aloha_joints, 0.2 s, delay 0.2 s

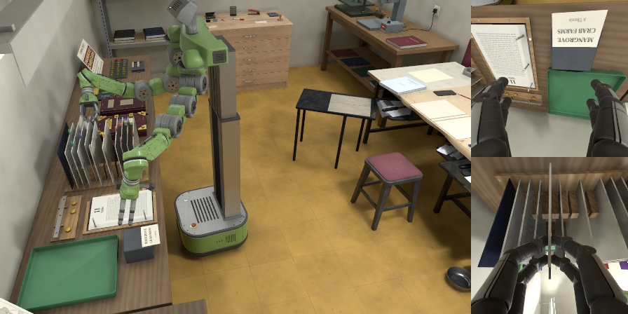R joints 1 18 50 52 101 -136 -103, 606 -22 205, 7 73 -68, -100 10 0, 0, tips 18 -6 146, 18 8 146, -18 7 146, -18 -7 146. L joints 59 76 1 27 68 -131 -102, 485 700 200, 28 -19 -94, 13 98 -16, 126, tips 18 74 147, 18 -74 147, -18 -74 147, -18 74 147. Torso joints 689. Base. Camera 401 1860 1208, -24 -77 -58, -95 31 -1
[1.027, 1.328, 0.023, 0.463, 1.184, -2.283, -1.788, 1.00, 0.018, 0.074, 0.147, 0.018, -0.074, 0.147, -0.018, -0.074, 0.147, -0.018, 0.074, 0.147, 0.019, 0.322, 0.875, 0.900, 1.761, -2.373, -1.806, 0.00, 0.018, -0.006, 0.146, 0.018, 0.008, 0.146, -0.018, 0.007, 0.146, -0.018, -0.007, 0.146, 0.689, 0.000, 0.000, 0.000]

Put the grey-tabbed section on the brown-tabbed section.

[1.027, 1.327, 0.024, 0.464, 1.185, -2.284, -1.787, 1.00, 0.018, 0.074, 0.147, 0.018, -0.074, 0.147, -0.018, -0.074, 0.147, -0.018, 0.074, 0.147, 0.027, 0.358, 0.889, 0.906, 1.917, -2.210, -1.808, 0.00, 0.018, 0.024, 0.125, 0.018, -0.034, 0.113, -0.018, -0.033, 0.114, -0.018, 0.032, 0.116, 0.689, 0.000, 0.000, 0.000]
